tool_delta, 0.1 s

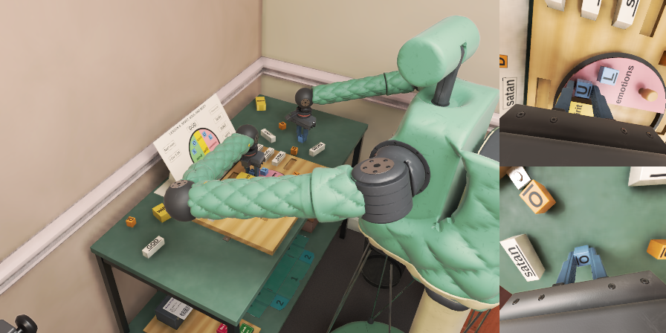R 238 1212 1748, 0 100 0, -71 0 70, 24. L 8 1180 1452, 10 98 17, 87 0 -49, 32. Base. Camera 1236, 0 62 78, 100 0 0

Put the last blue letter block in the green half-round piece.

R500500493500500500476 L502500493500500500500 B500500500
